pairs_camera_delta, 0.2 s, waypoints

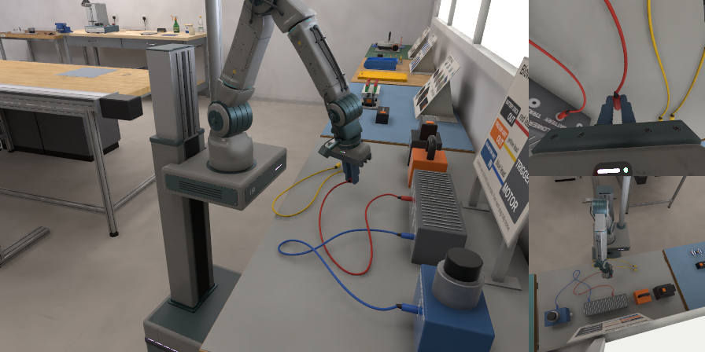R 252 6 1110, 22 78 59, -67 -32 67, 13. Base. Camera 566, 0 -90 -43

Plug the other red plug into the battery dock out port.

position x=+31 y=-22 z=+46 rotation rx=+0.4 ry=+7.4 rz=+3.2 grip=-13 | base forward=+0 left=+0 turn_left=+0.0
